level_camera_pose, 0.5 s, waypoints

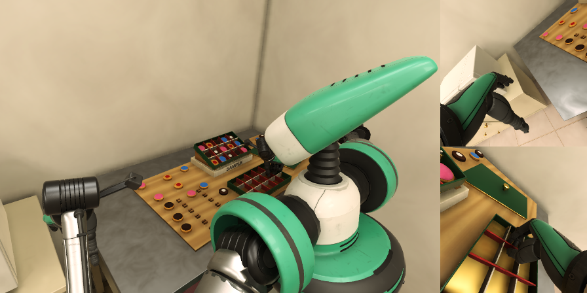R 279 654 1034, 5 100 6, 72 -8 69, 7, tips 15 35 125, 24 57 126, 7 57 126, -10 41 58, -21 41 53. L -261 442 394, 0 100 0, 65 0 -76, 96, tips 15 12 123, 21 -106 124, 4 -106 125, -13 -107 122, -28 -104 102. Base. Camera 689, 3 45 89, 100 -6 0
R570664509505600506572492569007t500500500i500500500m500500500r500500500l500500500 L435611349500600500565500424096t500500500i500500500m500500500r500500500l500500500 B500500500

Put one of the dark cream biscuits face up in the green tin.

R570661509505600506572492569015t500497500i500505500m500505500r500500505l500499505
